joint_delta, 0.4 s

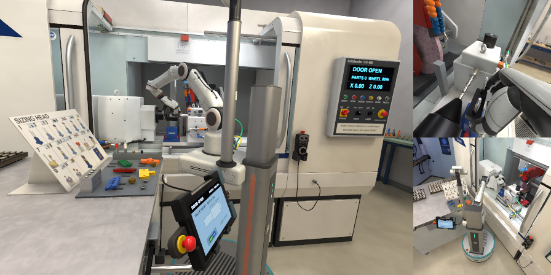R joints 16 41 65 -73 102 110, 668 -349 1098, 22 -28 -93, -79 -61 0, 56, tips 21 14 177, 21 119 178, 9 64 89, -15 61 80, -32 60 72. Torso joints 582. Base. Camera -393 911 1273, 49 -85 -20, -86 -51 4

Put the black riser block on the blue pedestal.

R500518533519448557485t503526498i502477498m500499500r500500500l501500500 B500500500
